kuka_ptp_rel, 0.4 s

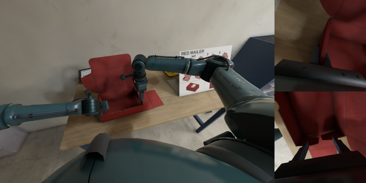R joints 80 40 -86 100 80 -88 -29, 465 -160 84, 2 0 -100, 100 -1 2, 81. L joints 81 29 -109 112 39 -73 98, 474 81 26, 55 0 -84, 1 -100 1, 10. Torso joints 371. Base. Head -19 46. Camera 102 -26 501, 66 -23 -72, -32 -95 0

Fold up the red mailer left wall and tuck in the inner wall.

R: PTP_REL {A1 1.27, A2 0.26, A3 0.93, A4 0.77, A5 1.20, A6 -1.58, A7 0.33}
R: GRIP(80.9)
L: PTP_REL {A1 0.73, A2 0.28, A3 0.53, A4 0.89, A5 0.81, A6 -0.70, A7 -0.28}
L: GRIP(7.9)
